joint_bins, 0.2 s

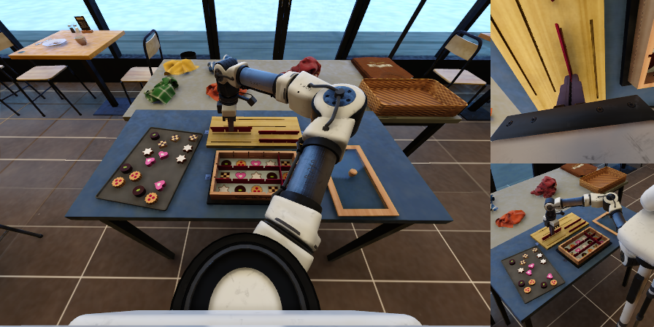R joints 37 106 -99 86 -73 82 137, 811 58 37, 0 0 -100, -100 0 0, 2. Torso joints 592. Base. Head 0 52. Camera 246 0 511, 62 0 -78, 0 -100 0

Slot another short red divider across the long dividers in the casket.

142 135 139 143 133 134 102 0 128 128 128 128 128 128
